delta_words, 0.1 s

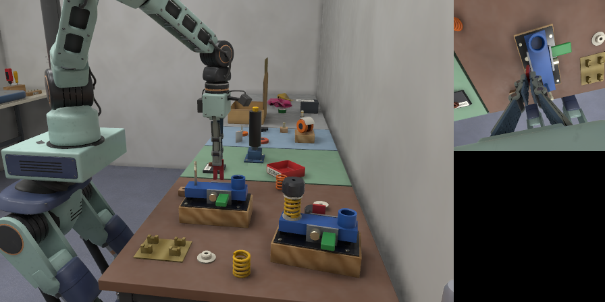R -28 322 982, 0 100 -1, -16 -1 -99, 5. Base. Camera 483, 0 29 96, 100 1 0

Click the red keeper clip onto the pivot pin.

R left 1 down 4 tipaway 0 close 5 B500500500
